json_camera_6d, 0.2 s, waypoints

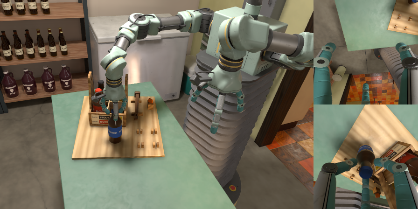R -178 37 1069, -9 79 61, -24 -61 76, 44, tips 0 -30 147, 26 15 146, -26 15 147. L 176 18 742, -8 79 61, -71 -48 52, 142, tips 0 82 147, 71 -41 147, -71 -41 147. Base. Camera 860, 8 -79 -61
{"right": {"position": [-0.178, 0.037, 1.069], "rotation": [-0.967, 0.081, -0.242, -0.241, -0.608, 0.757], "gripper": 0.044, "thumb": [0.000, -0.030, 0.147], "index": [0.026, 0.015, 0.146], "middle": [-0.026, 0.015, 0.147]}, "left": {"position": [0.176, 0.018, 0.742], "rotation": [-0.699, 0.392, -0.598, -0.710, -0.475, 0.519], "gripper": 0.142, "thumb": [0.000, 0.082, 0.147], "index": [0.071, -0.041, 0.147], "middle": [-0.071, -0.041, 0.147]}, "base": [0.000, 0.000, 0.000]}

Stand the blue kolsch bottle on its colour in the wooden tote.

{"right": {"position": [-0.179, 0.037, 1.069], "rotation": [-0.967, 0.081, -0.242, -0.240, -0.608, 0.757], "gripper": 0.036, "thumb": [0.000, -0.025, 0.147], "index": [0.022, 0.013, 0.146], "middle": [-0.022, 0.013, 0.147]}, "left": {"position": [0.176, 0.018, 0.742], "rotation": [-0.699, 0.393, -0.598, -0.710, -0.475, 0.519], "gripper": 0.142, "thumb": [0.000, 0.082, 0.147], "index": [0.071, -0.041, 0.147], "middle": [-0.071, -0.041, 0.147]}, "base": [0.000, 0.000, 0.000]}
